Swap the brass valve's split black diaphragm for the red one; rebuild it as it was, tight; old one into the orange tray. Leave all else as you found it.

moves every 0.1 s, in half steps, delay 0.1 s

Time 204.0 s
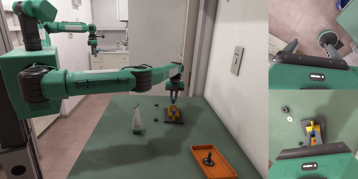C521 R561616494500600500599500487015e505554419 L414560609500600500538500408110e322503591

R498498496
R496500498
hold
hold
hold
R498510498
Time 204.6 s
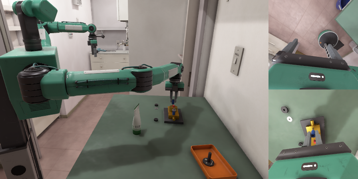C521 R561617494500600499599500486015e505554419 L414560609500600500538500408110e322504591

R498522498
R498528498
R498526498
R496518496
R496508496
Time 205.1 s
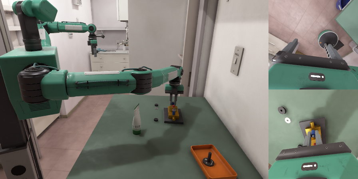C521 R561622494500600499599500486015e505557420 L414560609500600500538500408110e322504591

R498500496
hold
hold
R498500498500500500510
R498500498502500500508
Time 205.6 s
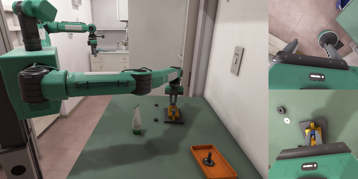C521 R561623494500600499599500486023e505557420 L414560609500600500538500408110e322504591

hold
hold
hold
hold
R498486496
R498470496
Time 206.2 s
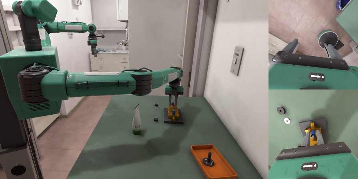C521 R561623494500600500599500486023e505557420 L414560609500600500538500408110e322504591

R498450496
R496438498500500500510
R490446501
R483462506
R468482519
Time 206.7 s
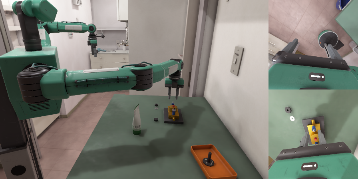C521 R560610495500600500599500486033e505551419 L414560609500600500538500408110e322504591

R450494531e497492512
R431510541e497498514
R423524546
R427546545500500500500
R442564536
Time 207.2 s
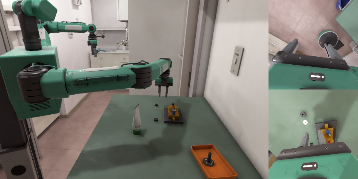C521 R543615507500600500599500486033e505552421 L413560609500600500538500408110e322503591

R461574522
R481570510
R492552503
R496532498
hold
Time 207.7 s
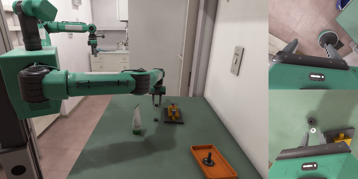C521 R537631510500600500599500486033e503560425 L414560609500600500538500408110e322503591

R498502496
hold
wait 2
R498506498
R498516498
R498520496
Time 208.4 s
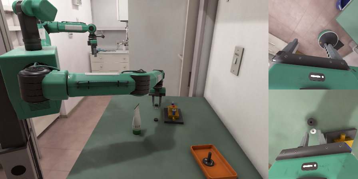C521 R537633510500600500599500486033e503561425 L414560609500600500538500408110e322503591

R498516496
R498510498
R498504498
hold
R498498496500500500487
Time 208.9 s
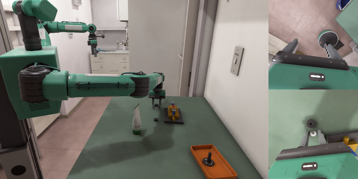C521 R537637510500600500599500486033e503563425 L414560609500600500538500408110e322503591

hold
hold
R498498498
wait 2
R498488498
R498476498
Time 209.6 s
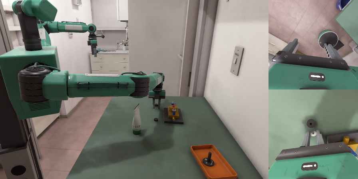C521 R537637510500600499599500486023e503563425 L414560609500600500538500408110e322503591

R498456496
R498438496
R505422492
R514416485
R531418475
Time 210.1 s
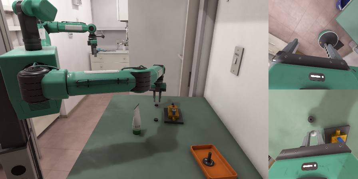C521 R539619509500600500599500486023e504554423 L414560609500600500538500408110e322503591

R546424463
R563444452
R574464446
R568484449
R557494458
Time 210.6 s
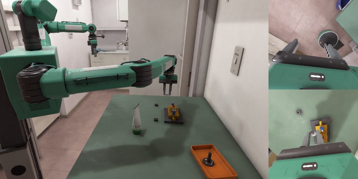C521 R556606497499600500599500486023e505548419 L414560609500600500538500408110e322503591

R537498472
R518498484
R505498492
hold
hold
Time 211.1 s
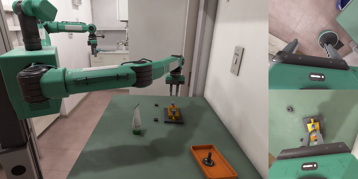C521 R561606494500600499599500487023e505548419 L414560609500600500538500408110e321503591

hold
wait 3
R498510496
R498524496
R498536496
R498538498
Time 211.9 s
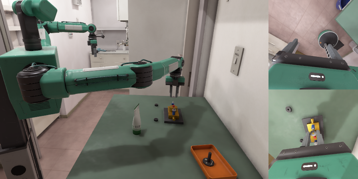C521 R561610494500600499599500486023e505551419 L414560609500600500538500408110e322503591

R498528498
R498518496
R498510496
R498504496
hold
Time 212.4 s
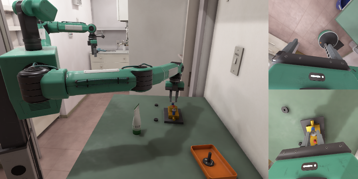C521 R561616494500600499599500486023e505553419 L414560609500600500538500408110e322503591

hold
hold
R498506498
R498514498
R498514496
R498506496
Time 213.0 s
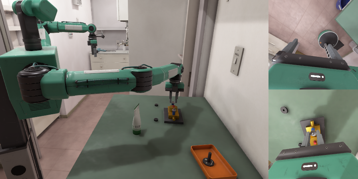C521 R561618494500600499599500486023e505554420 L414560609500600500538500408110e322503591

R498504496
hold
hold
R497504492
R497502490
hold
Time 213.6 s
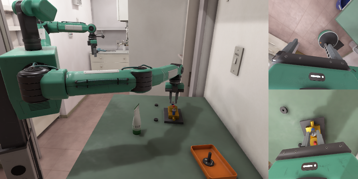C521 R561619494500600500599500487023e505555419 L414560609500600500538500408110e322503591

R499498492
hold
hold
R498498496
R498498500500500500510
R498498500500500500508
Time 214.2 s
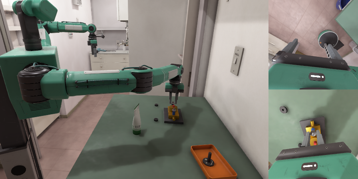C521 R561619494500600500599500486023e505555419 L414560609500600500538500408110e321503591

hold
hold
hold
hold
hold
R498478496500484500500
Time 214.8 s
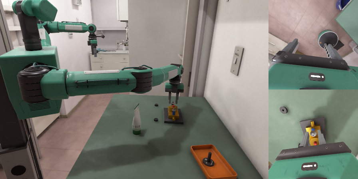C521 R561619494500600500599500486031e505555420 L414560609500600500538500408110e322503591

R498460496500468500500
R496452496500464500500
R496458498500464500504
R494474501500462500500
R487490509500462500500
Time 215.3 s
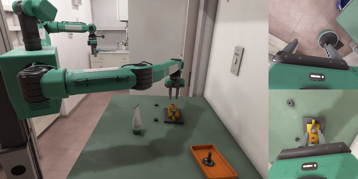C521 R561610494500600500599500515035e505550419 L414560609500600500538500408110e322503591

R478498522500464500500
R466500535500464500500
R453508547500464500500
R444520558500464500500
R439542562500464500500
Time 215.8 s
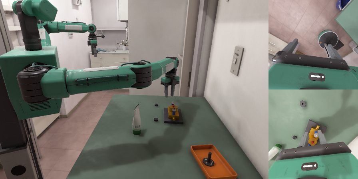C521 R554610502500600500589500546035e504550423 L414560609500600500538500408110e322503591

R443560560500464500500
R450568551500464502500
R460564540502464500500
R473548525502464500500
R485528512500466500500
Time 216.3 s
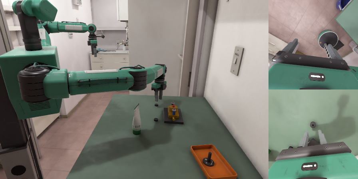C521 R540627519500600500565500576035e500560435 L414560609500600500538500408110e322503591

R494510503500480500500
R496502498
hold
R498498496500500500500
hold
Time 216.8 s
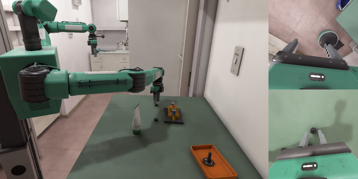C521 R538630520500600499555500583035e499561436 L414560609500600500538500408110e322503591

hold
R498508498502504500500
R498520498502506500500
R498524496500508500500
R498520496500508500500
R498512498500508500500
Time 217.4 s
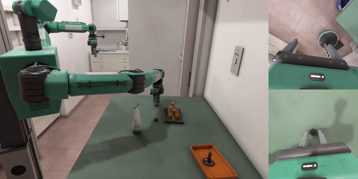C521 R538634520500600500559500581035e499564437 L414560609500600500538500408110e322503591

R498504498500508498500
R498500498
R498498496500502500500
R498498496
R498498496500500500465
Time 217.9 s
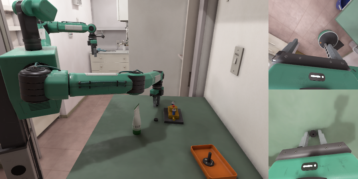C521 R538636520500600500563500578035e499564437 L414560609500600500538500408110e322503591

R498498498
hold
hold
hold
hold
R498488496502484500500
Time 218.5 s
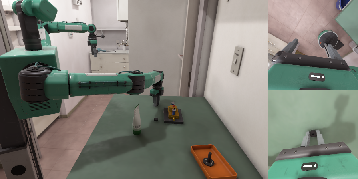C521 R538636520500600499563500578025e498564437 L414560609500600500538500408110e322503591

R498476496500468500500
R503456490500462500500
R510436485500462500500
R521422470500464500500
R533414455500462502500
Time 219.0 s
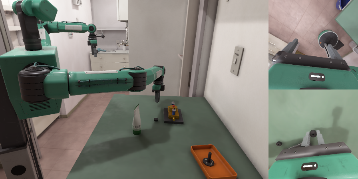C521 R540625518501600500537500593025e500559434 L414560609500600500538500408110e322503591

R544416444500462502500
R549424439500464500500
R553444435500464500500
R551464437500462500500
R546482443500462500500
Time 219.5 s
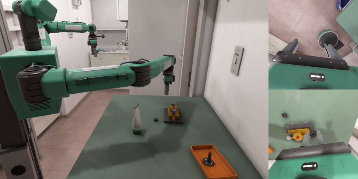C521 R553606503500600500502500600025e504549424 L414560609500600500538500408110e322503591

R537494452500462500500
R526500465500462500500
R514498477498464500500
R505498490498478500500
hold
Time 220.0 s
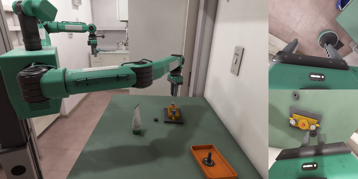C521 R562605494500600500468500595025e505549419 L414560609500600500538500408110e322503591

hold
hold
hold
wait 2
R496508496
R496520496
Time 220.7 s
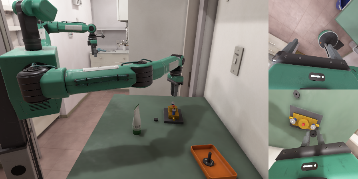C521 R562605494500600500468500595025e505549419 L414560609500600500538500408110e322503591

R498534496
R498538496
R498530496
R498520496
R498514498
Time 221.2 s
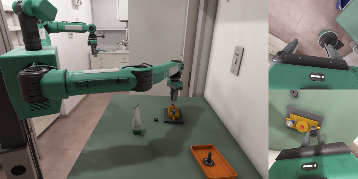C521 R562614493500600500468500595025e505553419 L414560609500600500538500408110e322503591

R498510498
R498508496
R498504496
hold
hold
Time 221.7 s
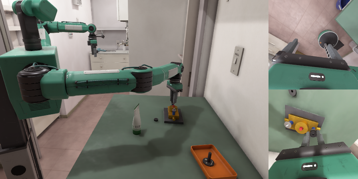C521 R561616494500600500468500595025e505554419 L414560609500600500538500408110e322503591

R498502496500546500500
R498502496500590498500
R498502496500606498500
R498502496500608498500
R498500496500610498500
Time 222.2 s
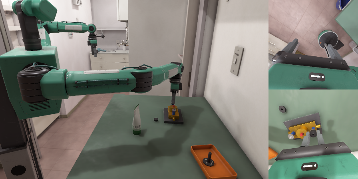C521 R561616494500600500530500595025e505554419 L414560609500600500538500408110e322503591

R498500496500610498500
R498500496500608498500e499494508
R498500496500610498500
R498500496500610498500
R498500496500608498500
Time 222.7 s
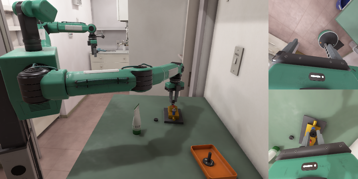C521 R561617494499600500597501523025e505553419 L414560609500600500538500408110e322504591

R498500496498608498500
R498500496498608498500
R500500496498608498500
R500500496498608498500
R500500496498608498500
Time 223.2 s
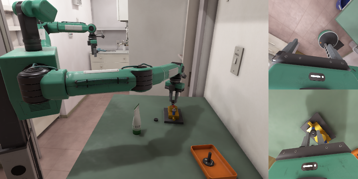C521 R561617494499600501563501422025e505553419 L414560609500600500538500408110e322504591

R500500496498608498500
R500500496496608498500
R500500496496608498500
R498500496496608498500
R498498496498608500500
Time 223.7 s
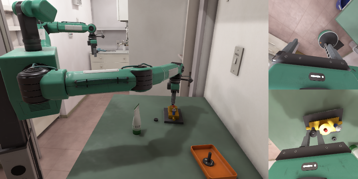C521 R561617494499600501476501403025e505553419 L414560609500600500538500408110e322504591

R498498496498608500500
R498498496498608500500
R498498496498608500500
R498498496498608500500
R498498496500608500500
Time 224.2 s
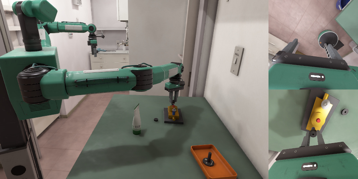C521 R561617494500600501402501479025e505552418 L414560609500600500538500408110e322504591

R498498496500602500500
R498498496500570502500
R498498496500534500510
R498498496500510500507
R498498498500494502500
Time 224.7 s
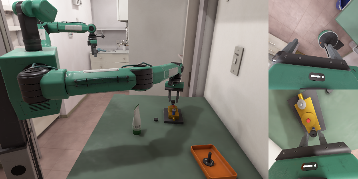C521 R561617493501600500406501533033e505552418 L414560609500600500538500408110e322504591

R498498498500454502500
R496498498500414500500
R498498496500396500500
R498498496500392502500
R498498498500392502500
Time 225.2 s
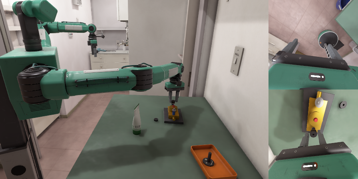C521 R561617493499600500408499460032e505553419 L414560609500600500538500408110e322504591

R498498498500392500500
R496498496500390500500
R496498496500390500500
R498498496502392500500
R498498496502394500500
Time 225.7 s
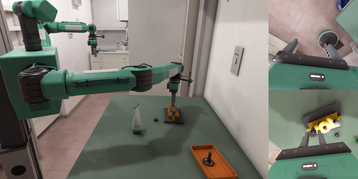C521 R561617494500600500477500403032e505553419 L414560609500600500538500408110e322504591

R498498496500392500500
R498498498500392500500
R498498498500392500500
R498498498500392500500
R498498496500390500500
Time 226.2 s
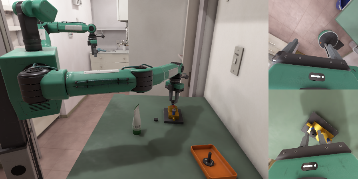C521 R561617494500600500571500429032e505554419 L414560609500600500538500408110e322504591

R498498496500392502500
R498498496500392502500
R498498498500392500500
R498498498500392500500
R498498498500392500500
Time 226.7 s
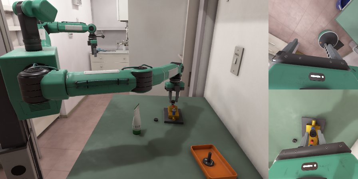C521 R562617494500600499597500524032e505554419 L414560609500600500538500408110e322504591

R498498496500392500500
R498498496500392502500
R498498498500392502500
R496498498500400500500
R496498496500438500500
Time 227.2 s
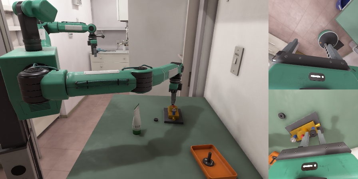C521 R561617494501600500522500598032e505555419 L414560609500600500538500408110e322504591

R498498496500478500500
hold
R498498498502500500468
hold
R498498496500500500500
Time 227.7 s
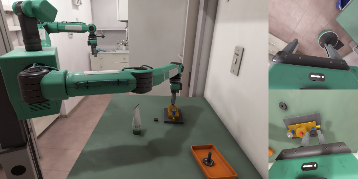C521 R561617494500600500512500599025e505555419 L414560609500600500538500408110e322504591

hold
hold
hold
R498498496500546500500e499492512
R498498496500590500500
R498498496500604500500
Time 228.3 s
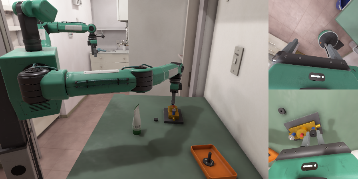C521 R561617494500600500535500594024e505554419 L414560609500600500538500408110e322504591

R498498496500606500500
R498498498500608500500
R498498498500608498500
R498498498500608498500
R498498498500608498500
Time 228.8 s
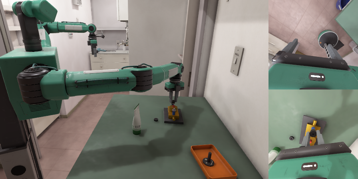C521 R561617493500600500600500510024e505553419 L414560609500600500538500408110e322504590

R498498498500606498500
R500498498500606498500
R500498496500606498500
R500498496498608498500
R500498496498608498500
